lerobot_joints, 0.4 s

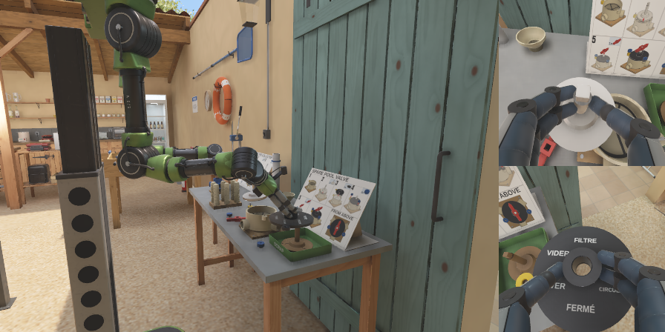R joints 37 -8 105 52 -77 53, 509 -402 1036, 63 -22 -75, -33 -95 1, 36, tips 0 -27 145, 12 27 146, -12 26 146. L joints -12 -5 96 44 -44 64, 593 85 1021, 77 3 -64, 2 -100 -2, 12, tips 0 16 144, 12 -14 146, -12 -12 146. Torso joints 836. Base. Camera 47 -1151 1329, 39 91 -17, 92 -40 -1
{"right_j1.pos": 37.0, "right_j2.pos": -7.9, "right_j3.pos": 104.6, "right_j4.pos": 51.7, "right_j5.pos": -77.4, "right_j6.pos": 53.1, "right_grip.pos": 29, "right_thumb_x.pos": 0.0, "right_thumb_y.pos": -26.9, "right_thumb_z.pos": 145.3, "right_index_x.pos": 11.5, "right_index_y.pos": 26.5, "right_index_z.pos": 146.2, "right_middle_x.pos": -11.5, "right_middle_y.pos": 26.0, "right_middle_z.pos": 145.7, "left_j1.pos": -11.9, "left_j2.pos": -5.3, "left_j3.pos": 95.6, "left_j4.pos": 43.6, "left_j5.pos": -44.4, "left_j6.pos": 64.1, "left_grip.pos": 9, "left_thumb_x.pos": 0.0, "left_thumb_y.pos": 15.7, "left_thumb_z.pos": 144.4, "left_index_x.pos": 11.5, "left_index_y.pos": -14.3, "left_index_z.pos": 146.1, "left_middle_x.pos": -11.5, "left_middle_y.pos": -12.0, "left_middle_z.pos": 146.1, "t1.pos": 836.4, "forward.pos": 0.0, "left.pos": 0.0, "turn_left.pos": 0.0}

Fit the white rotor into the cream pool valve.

{"right_j1.pos": 37.0, "right_j2.pos": -8.0, "right_j3.pos": 104.8, "right_j4.pos": 51.8, "right_j5.pos": -77.5, "right_j6.pos": 53.1, "right_grip.pos": 17, "right_thumb_x.pos": 0.0, "right_thumb_y.pos": -11.5, "right_thumb_z.pos": 141.1, "right_index_x.pos": 11.5, "right_index_y.pos": 13.2, "right_index_z.pos": 142.5, "right_middle_x.pos": -11.5, "right_middle_y.pos": 12.6, "right_middle_z.pos": 141.4, "left_j1.pos": -26.2, "left_j2.pos": -3.0, "left_j3.pos": 91.0, "left_j4.pos": 31.5, "left_j5.pos": -32.6, "left_j6.pos": 78.8, "left_grip.pos": 0, "left_thumb_x.pos": 0.0, "left_thumb_y.pos": 2.1, "left_thumb_z.pos": 138.5, "left_index_x.pos": 11.5, "left_index_y.pos": -2.6, "left_index_z.pos": 142.1, "left_middle_x.pos": -11.5, "left_middle_y.pos": -0.2, "left_middle_z.pos": 141.2, "t1.pos": 836.5, "forward.pos": 0.1, "left.pos": 0.0, "turn_left.pos": 0.0}
